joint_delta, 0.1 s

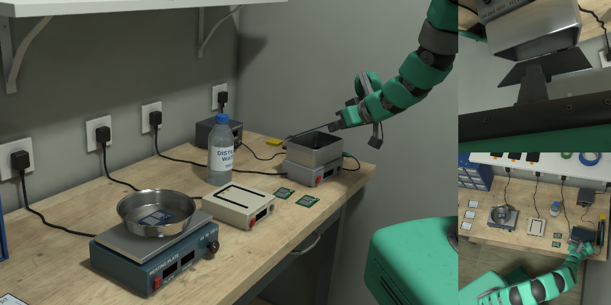R joints 9 14 4 30 -48 -13 10, 687 12 1010, 74 34 -58, -42 91 0, 0. Torso joints 431. Camera -471 521 1402, 91 -18 -36, -17 -98 5

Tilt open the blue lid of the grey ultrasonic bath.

R481497503495513497505500
